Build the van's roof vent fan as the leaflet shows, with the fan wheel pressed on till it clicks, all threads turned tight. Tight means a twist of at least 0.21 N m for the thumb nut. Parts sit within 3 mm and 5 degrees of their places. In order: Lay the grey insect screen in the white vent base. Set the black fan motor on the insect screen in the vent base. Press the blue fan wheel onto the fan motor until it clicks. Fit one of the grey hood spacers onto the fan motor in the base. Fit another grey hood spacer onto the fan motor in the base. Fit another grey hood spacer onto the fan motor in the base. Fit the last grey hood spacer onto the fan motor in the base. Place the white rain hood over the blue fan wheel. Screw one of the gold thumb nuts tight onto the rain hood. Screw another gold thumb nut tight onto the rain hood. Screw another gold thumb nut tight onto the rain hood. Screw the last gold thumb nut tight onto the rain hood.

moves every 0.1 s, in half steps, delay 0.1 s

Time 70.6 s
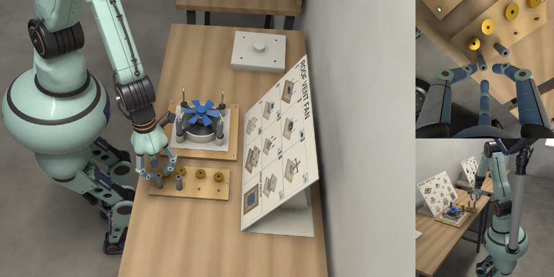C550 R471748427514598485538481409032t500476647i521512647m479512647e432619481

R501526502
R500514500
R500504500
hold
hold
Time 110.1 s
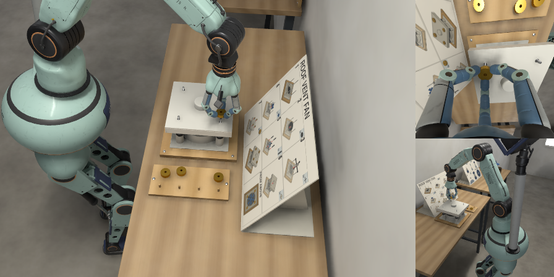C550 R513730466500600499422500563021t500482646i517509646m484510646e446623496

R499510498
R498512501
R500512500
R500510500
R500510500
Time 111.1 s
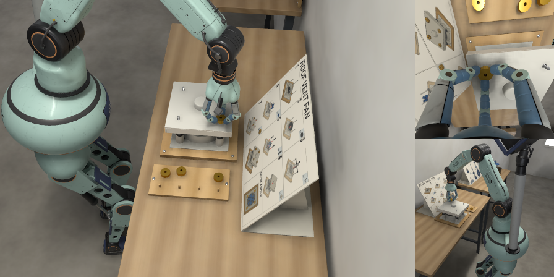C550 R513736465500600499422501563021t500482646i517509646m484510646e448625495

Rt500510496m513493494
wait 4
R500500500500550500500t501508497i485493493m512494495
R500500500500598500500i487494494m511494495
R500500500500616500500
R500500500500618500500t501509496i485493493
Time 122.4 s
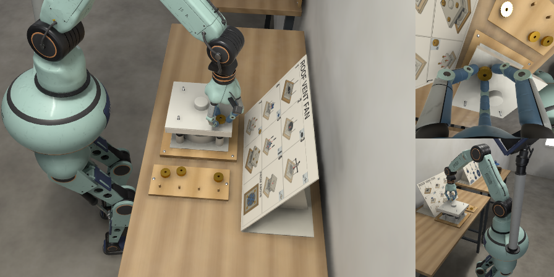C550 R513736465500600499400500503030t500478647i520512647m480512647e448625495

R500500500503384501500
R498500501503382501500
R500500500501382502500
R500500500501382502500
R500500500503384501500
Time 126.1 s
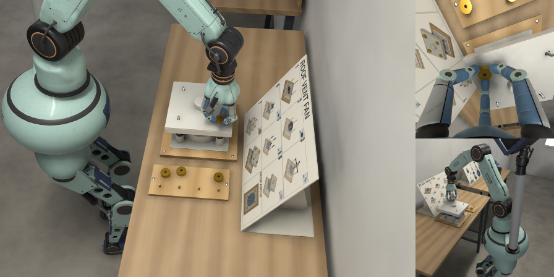C550 R513736465500600500447500585022t500481646i517508647m483511647e448625494

R500498500500620500500i485495493
R502498499498618501500m513489493
R502500499498616501500i485496494
R502500499500618500500i485496493m512489493
R502498499500618500500
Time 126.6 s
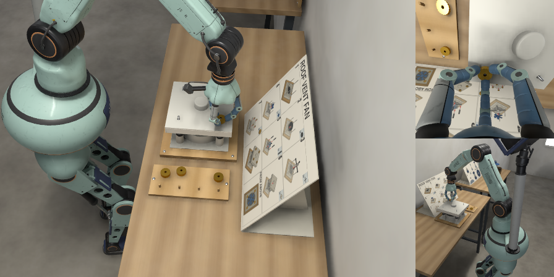C550 R513736465500600500554500584021t500482646i517508646m484510646e448625495

R502500499500618500500
R502500499500618500500
R501500497500618500500
R501500497500618500500i485497493
R501500497500618500500
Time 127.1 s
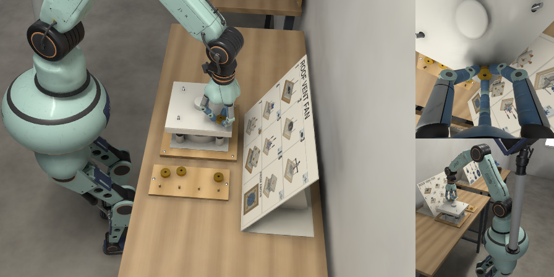C550 R513736465500600500599500488021t500482646i517508646m484510646e448625495

R501500497500618500500
R499498498498620501500
R499500498498618501500
R499500498500618500500
R499498498500620500500
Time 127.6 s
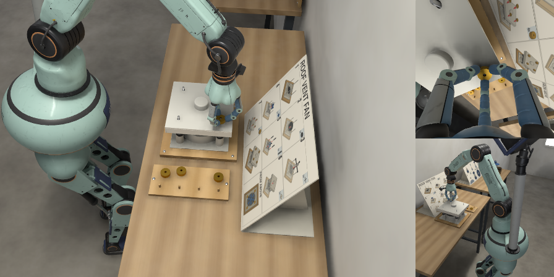C550 R513736465500600500533500406021t500482646i516508646m483510646e448625495

R499500498500620500500i485498494m512489493
R497500499498618501500
R497500499498618501500
R497500499500618500500
R498500501500618500500
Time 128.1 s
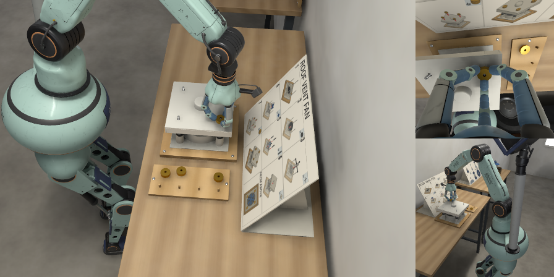C550 R513736465500600500429500430021t500482646i515509646m483509647e448625494

R498500501498618501500
R498500501498610501500
R499500503500568500500i487497494m514490492
R501498502500524500500
hold
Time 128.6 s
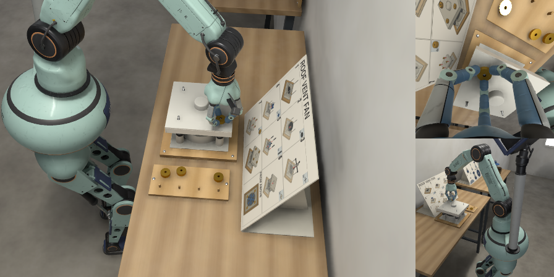C550 R513736465501600500402501519021t500482646i515509646m482509647e448625494

R501500502
Rt500508497i490497496m511493495
Rt500503499i497499499m504497499
Rt500499500i501501500m499500500
R501500502500498500500t500497500i503502500m497501500
R500500500500490500500t500495500i503502500m496502500
R500500500500450500500
R500500500500408500500t500498500i502501500
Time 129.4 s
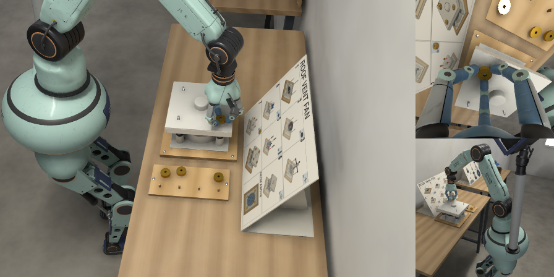C550 R513736465501600500401501517027t500478647i518511646m480510647e448625494

R500500500500388500500t500499500i502501500
R500500500500382500500m500501499
R500500500500380500500
R500500500502382499500
R500500500502384499500i501500500
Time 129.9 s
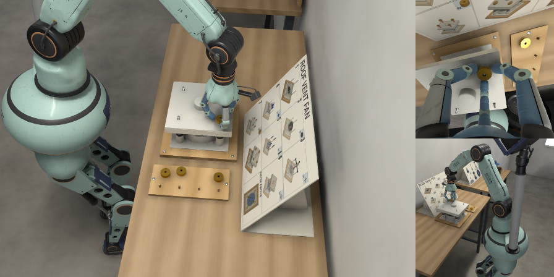C550 R513736465500600500433500425032t500476647i520512647m478512647e448625494

R500500500500384500500
R500500500500384500500
R500500500500382500500
R500500500502382499500
R500500500502382499500
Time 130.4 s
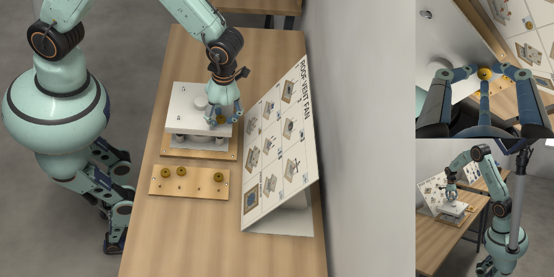C550 R513736465500600500537500407033t500476647i521512647m478512646e448625494

R500500500500382500500
R500500500500382500500
R500500500500382500500
R500500500500384500500
R500500500500382500500
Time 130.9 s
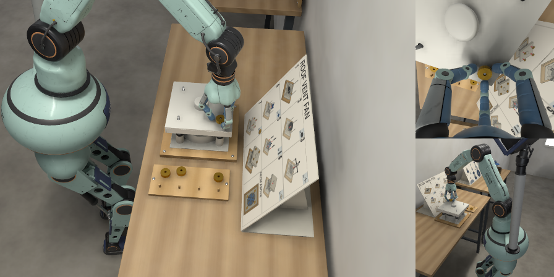C550 R513736465500600500600500493033t500476647i521512647m478512646e448625494

R500500500502382499500
R500500500502382499500
R500500500499382498500
R500500500499382498500
R500498500500384500500
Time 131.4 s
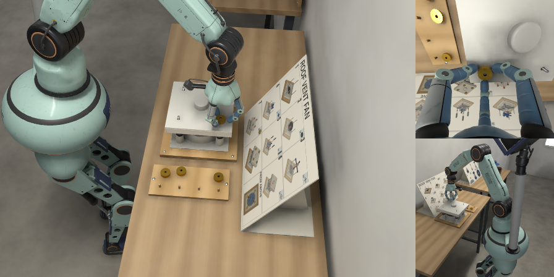C550 R513736465501600501549499587033t500476647i521512647m478512646e448625494

R500500500500382500500
R500500500500382500500
R500500500500382500500
R500500500499392498500
R500500500499432498500
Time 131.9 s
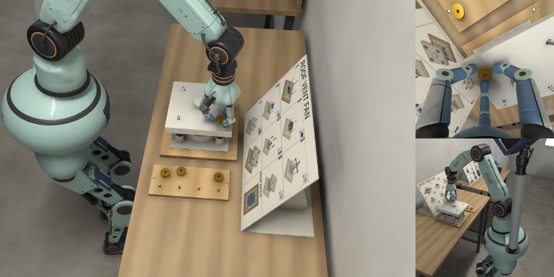C550 R513736465500600501444500583033t500476647i521512647m478512646e448625494

R500500500500476500500
hold
hold
Rt500505500i496498500m504498500
hold
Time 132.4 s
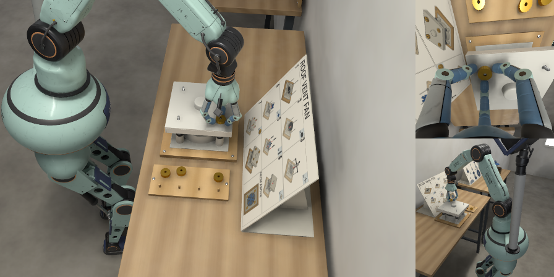C550 R513736465501600501421500562033t500476647i521512647m478512646e448625494

R500500500500502500500t500505500i496498500m504498500
R500500500500510500500t500505500i495498500m504498500
R500500500500550500500t500501500i495498500m500501500
R500500500500592500500t500502499i497499499m503499499
R500500500500612500500t500506496i492496495m508495496
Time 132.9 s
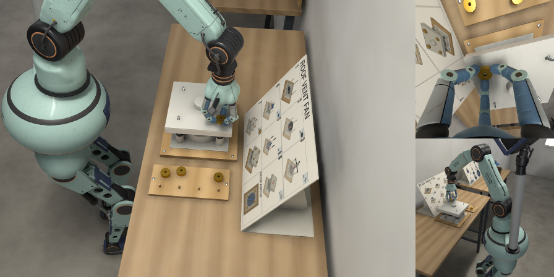C550 R513736465501600500440500580024t500481647i517510648m482511647e448625494

R500500500500618500500t500511495i487493493m512492494
R501500502501618502500t500512495i486493492m513491493
R501498502501618502500m512492494
R500498500500618500500m511493494
R500498500498618501500
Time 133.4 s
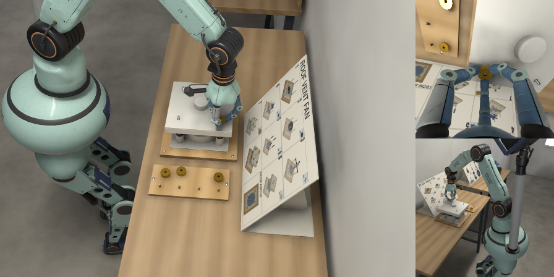C550 R513736465500600501546499589021t500482646i517509646m484509646e448625494

R501498502501618502500
R503500501500618500500
R502500499500618500500
R500498500500618500500
R502498499500618500500
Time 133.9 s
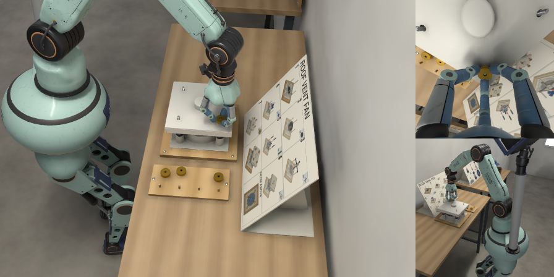C550 R513736465500600501600500497021t500482647i517509646m484509646e448625494

R502498499500618500500
R502498499500616500500
R502500499500618500500
R502500499500620500500
R502498499500618500500
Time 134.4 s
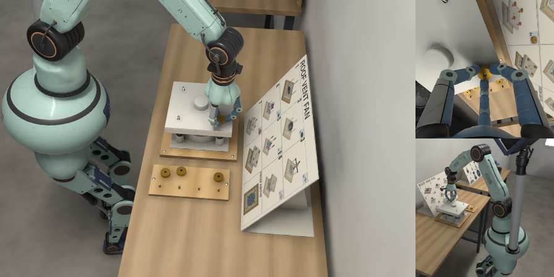C550 R513736465500600501541501409021t500482647i516509646m483509646e448625494

R501498497498616501500
R501498497498618501500
R499498498500618500500
R499500498500620500500
R499500498498620501500
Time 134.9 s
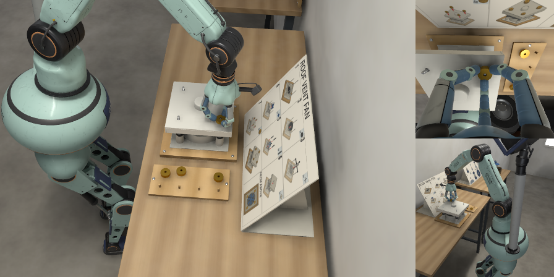C550 R513736465501600501435501424021t500482647i516509646m483509646e448625494

R499498498498616501500
R500498500500616500500
R500498500500610500500
R499498498500570500500
hold
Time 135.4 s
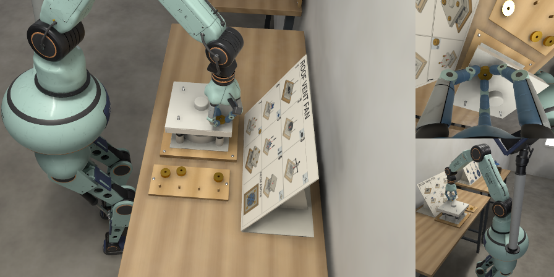C550 R513736465501600500402501518021t500482646i516509646m483509646e448625494

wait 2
Rt500505497i494496497m506497497
Rt500501500i500499500m501500500
Rt500498500i502501500m498501500
R498500501501492502500t500496500i503502500m497502500
R498500501500450500500i503502500m497502500
R500500500500406500500
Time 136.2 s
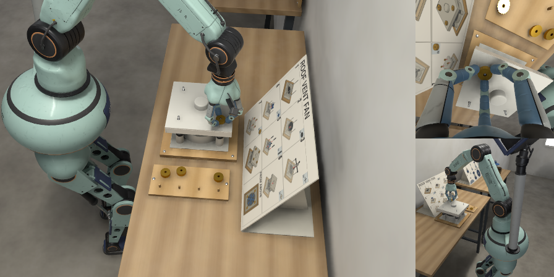C550 R513736465501600501402500519026t500479647i518510646m481510646e448625494

R500500500498386501500t500498500m499500500
R500500500499384498500t500498500
R500500500499382498500i501500500m500501500
R500500500500382500500m500501500
R501500502500382500500
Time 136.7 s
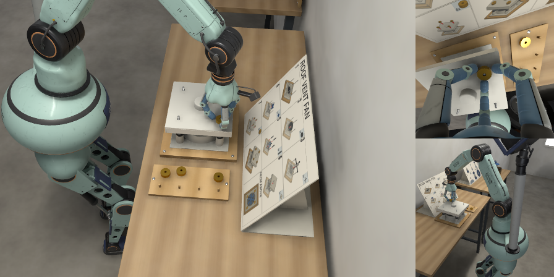C550 R513736465501600500431501427032t500476647i520512647m479511646e448624495

R500500500499382498500
R500500500499382498500
R500500500500382500500
R500500500500382500500
R500500500500382500500
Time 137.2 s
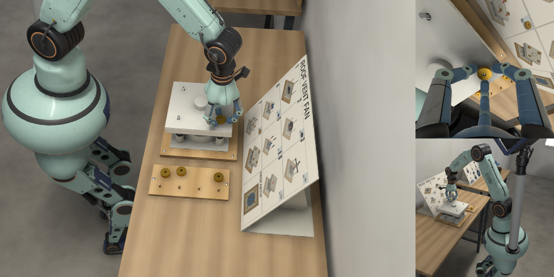C550 R513736465502600500536500407032t500476647i521512647m479512646e448624495

R500500500499382498500
R500500500499382498500
R499498498498382501500
R499500498498380501500
R500500500500382500500
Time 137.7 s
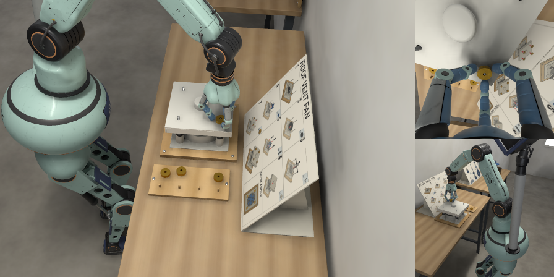C550 R513736465502600501600498492032t500476647i521512647m479512646e448624494

R500500500500382500500
R500500500499382498500
R500500500499382498500
R500500500499382498500
R500500500498384501500
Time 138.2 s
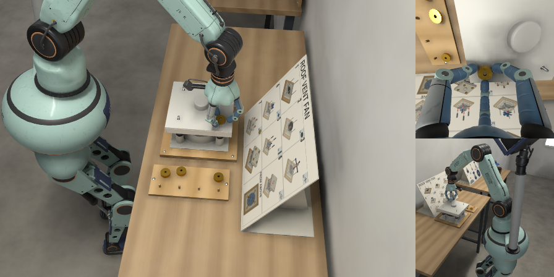C550 R513736465502600502550498586032t500476647i521512647m479512646e448624494

R500500500498382501500
R500500500499382498500
R500500500499382498500
R500500500500390500500
R500500500500432500500
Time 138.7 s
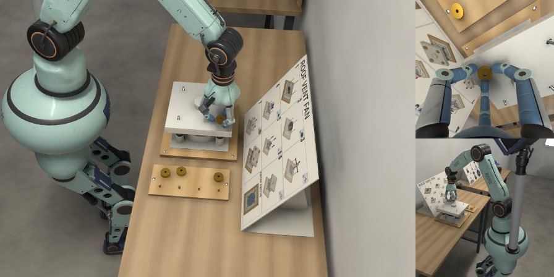C550 R513736465501600501444500583032t500476647i521512647m479512646e448625494

hold
hold
R500500500500500500500
hold
Rt500505500i496498500m504498500
hold
